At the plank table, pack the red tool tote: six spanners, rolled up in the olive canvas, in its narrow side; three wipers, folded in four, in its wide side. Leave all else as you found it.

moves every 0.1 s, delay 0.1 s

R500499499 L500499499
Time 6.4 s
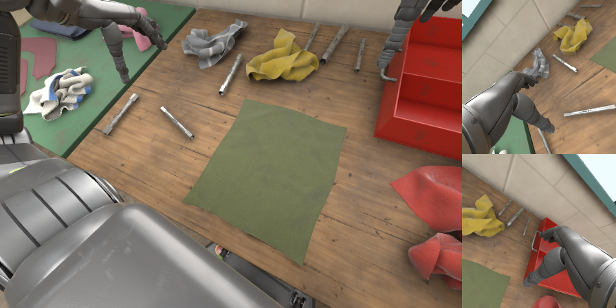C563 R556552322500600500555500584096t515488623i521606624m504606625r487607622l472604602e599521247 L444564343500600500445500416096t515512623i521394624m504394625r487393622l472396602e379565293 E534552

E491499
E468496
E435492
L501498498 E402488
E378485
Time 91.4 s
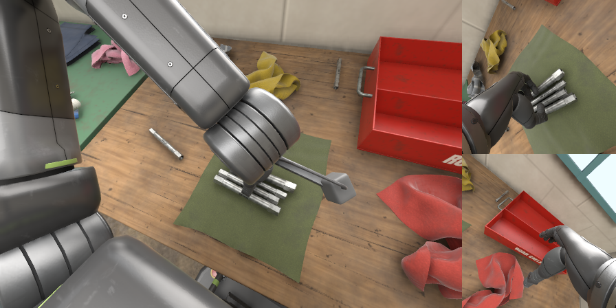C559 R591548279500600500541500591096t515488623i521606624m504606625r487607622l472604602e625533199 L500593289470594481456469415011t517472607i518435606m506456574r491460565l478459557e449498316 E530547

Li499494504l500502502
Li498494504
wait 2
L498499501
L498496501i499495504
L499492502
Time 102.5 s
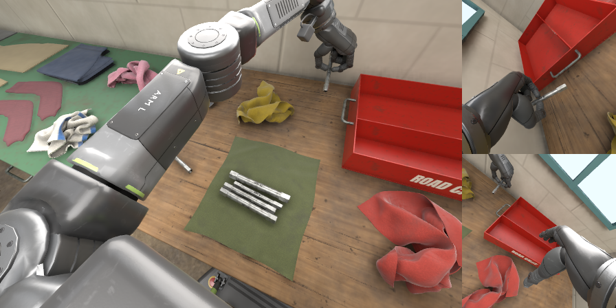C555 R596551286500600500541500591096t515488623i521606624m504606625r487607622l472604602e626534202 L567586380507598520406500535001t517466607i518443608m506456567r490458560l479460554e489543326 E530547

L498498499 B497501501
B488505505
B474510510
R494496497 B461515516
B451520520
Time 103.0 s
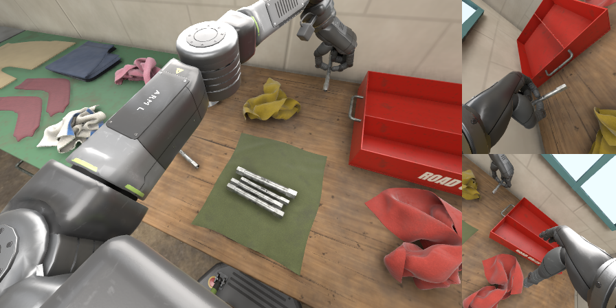C555 R595552285499600500541500591096t515488623i521606624m504606625r487607622l472604602e626534202 L566587380507598519406500535001t517466607i518443608m506456567r490458560l479460554e489543327 E530547

B447522522
B446521521
B450519520
B459516517
B470512513
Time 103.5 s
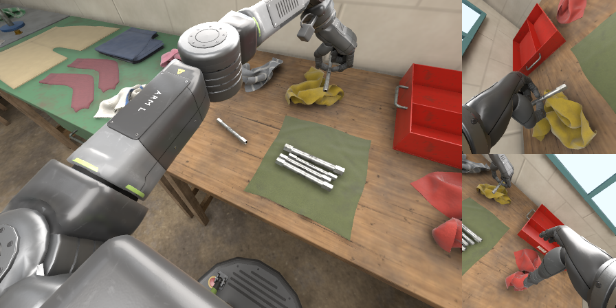C555 R597551286500600501541499591096t515488623i521606624m504606625r487607622l472604602e629535204 L567586380508598520406500535001t517466607i518443608m506456567r490458560l479460554e493543328 E530547

B483507507
hold
hold
hold
hold
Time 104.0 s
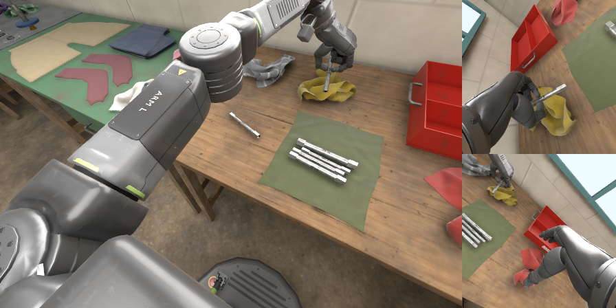C555 R596552286500600500541500591096t515488623i521606624m504606625r487607622l472604602e626535202 L567587380507598520406500535001t517466607i518443608m506456567r490458560l479460554e489544326 E530547

hold
hold
hold
hold
hold
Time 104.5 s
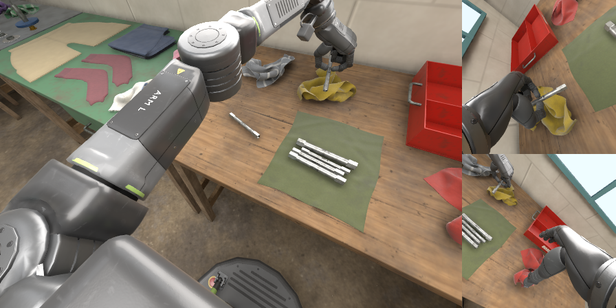C555 R596551286500600501541499591096t515488623i521606624m504606625r487607622l472604602e626535202 L567586380507598520406500535001t517466607i518443608m506456567r490458560l479460554e489543326 E530547

hold
L498498496500498500500
L497499493499496500500
L496499489499493500500
L496500485498490500500
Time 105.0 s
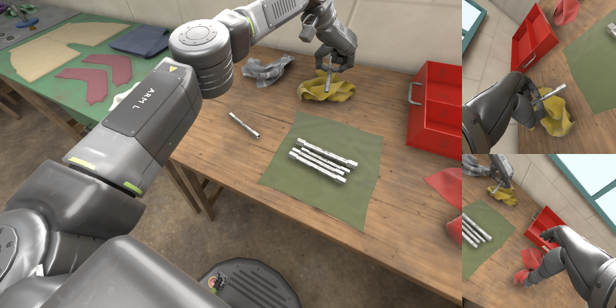C555 R596551286500600501541500591096t515488623i521606624m504606625r487607622l472604602e626535202 L566586378506598519405500531001t517466607i518443608m506456567r490458560l479460554e485543328 E530547

L496500481497487500500
L495501479497485500500
L495500477497484500500
L495501476497484500500
L496501477496485500500t500497499i501504498e487480499
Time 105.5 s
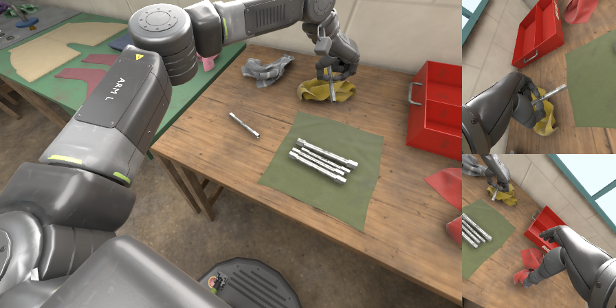C555 R596551286500600501541500591096t515488623i521606624m504606625r487607622l472604602e626535202 L565587368501599516400500507001t517466607i518443608m506456567r490458560l479460554e470538333 E530547

L496501477496485501500t500496499m500500499e492479497
L496500478496484501500t500496498i501505497r500500499l500500499
L496501478497484500500t500495498m500500498r500499498l500499498
L495501478497484500500i501506497m500500497r500499497
L495501478496484501500l500499498
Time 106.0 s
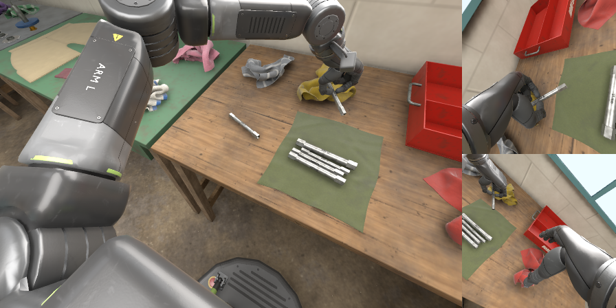C555 R596552286500600500541500591096t515488623i521606624m504606625r487607622l472604602e626535203 L563589357497599510402499479001t518466607i519443608m506456566r490458558l478459553e465528332 E530547

L496500477496484501500m500499498
L496501477497484501500t500497498i501504497e506480491
L496501478497484500500i501504498m500500501l500500501e505481491
L495501478497485500500r500500501e507483491
L495500479497485501500i500503498m500501503r500501502l501501502
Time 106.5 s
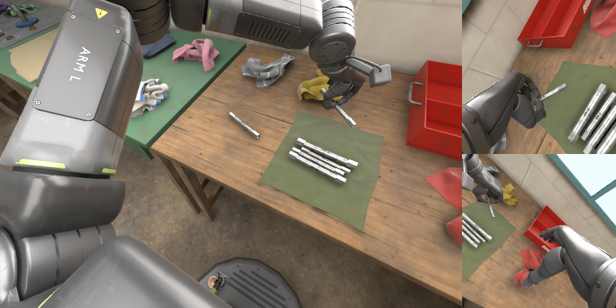C555 R596551286500600501541500591096t515488623i521606624m504606625r487607622l472604602e626535203 L560590345494600503412496452002t518466607i519444608m506455564r490457557l478458552e466518328 E530547

L495501478496484501500t500497499r500501502l501501502
L496501478496484501500m500500502r500501502
L495501478497484500500m500500502
L496500480498486500500
L496500483498488501500
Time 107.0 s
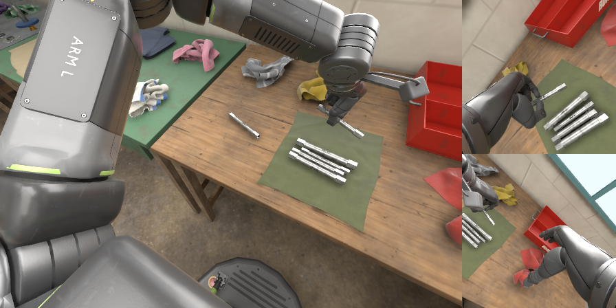C555 R596552286500600500541500591096t515488623i521606624m504606625r487607622l472604602e626535203 L558591334493600495429492430001t518466607i519443608m506456567r490459560l479459554e470511324 E530547

L497500488498492501500
L497500492498495500500
L498499496499497500500
hold
hold
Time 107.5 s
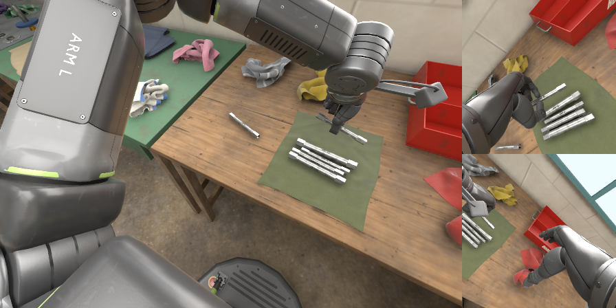C555 R596552286500600500541500591096t515488623i521606624m504606625r487607622l472604602e626535203 L558591329493599492438489423001t518466607i519443608m506456568r490459560l479459554e472509322 E530547

hold
R499498499 L499500500
R498495499e500502503 Le500503502
R498490499e500501504 L499500500e501500502
R498487499 Le502496500
R498484499e498492502 L499499499500500499500e503493498
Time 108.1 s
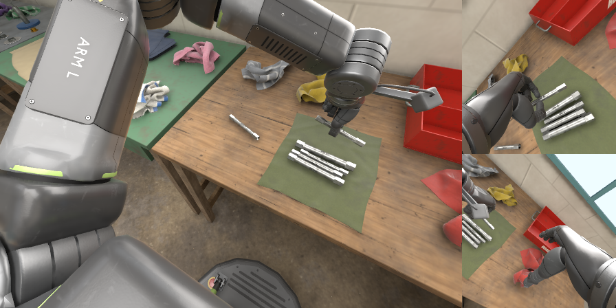C554 R597552287500600501541499591096t515488623i521606624m504606625r487607622l472604602e627538205 L558594330493599492437489423001t518466607i519443608m506456568r490459560l479459554e473512323 E530547

R498483499e498491502 Le505493498
R499480500e497487502 L499500500e505491497
R499478500e497485500 Le506490497
R498479500e497484500 Le506491497
R498478500e497483500 Le506490497
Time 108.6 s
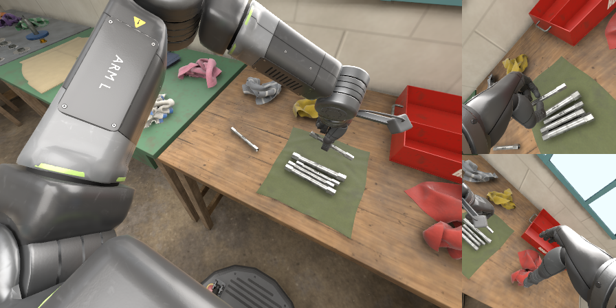C552 R600553292500600501541500591096t515488623i521606624m504606625r487607622l472604602e628542210 L562605335493599492437489423001t518466607i519443608m506456568r490459560l479459554e479518327 E530547

R499479500e497483500 Le506492497
R499481500e497485500 L498499500e505493497
R499483500e498487500 Le504494498
R499484500e498488500 L499497500e504493498
R499486500e498490500 Le504494498
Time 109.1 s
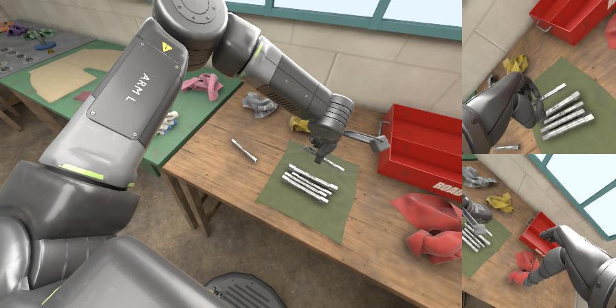C550 R603554296500600500542500591096t515488623i521606624m504606625r487607622l472604602e629544215 L564616339493599492437489423001t518466607i519443608m506456568r490459560l479459554e484524330 E530547

R498490500 L499498499
R498494500e499498502 Le501498499
hold
R499498500
hold
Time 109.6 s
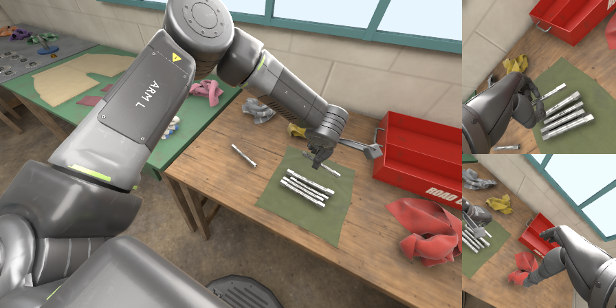C550 R603555298500600500542500591096t515488623i521606624m504606625r487607622l472604602e629546217 L565620341493599492437489423001t518466607i519443608m506456568r490459560l479459554e486527331 E530547

hold
hold
E488500
E461499
E431497
E411496
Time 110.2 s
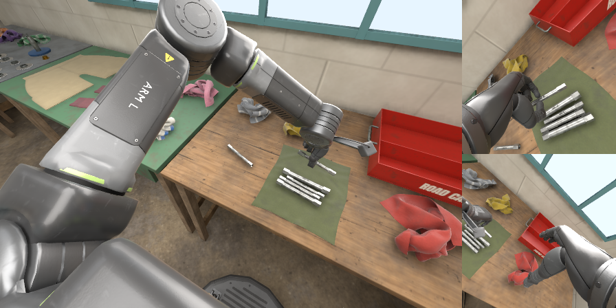C550 R600555303500600500537500593096t515488623i521606624m504606625r487607622l472604602e630546223 L559620344494599492441489420001t518466607i519443608m506456568r490459560l479459554e480526330 E527547

E413497
E437498
hold
hold
hold
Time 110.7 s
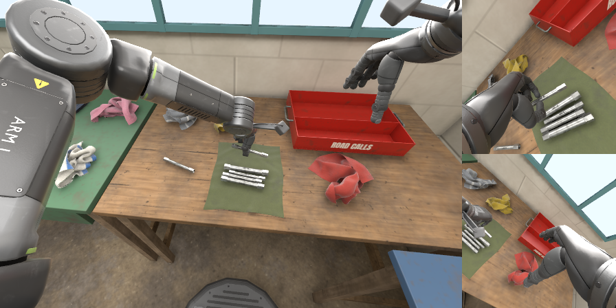C549 R565555335500600500499500600096t515488623i521606624m504606625r487607622l472604602e623546272 L512620358497599490476490404001t518466607i519443608m506456568r490459560l479459554e444527315 E505546

hold
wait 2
L498501496500500499500e495503501
L497504492501499497500e490507502
L496508487502498494500e482513503
L495512482502498492500e475522504
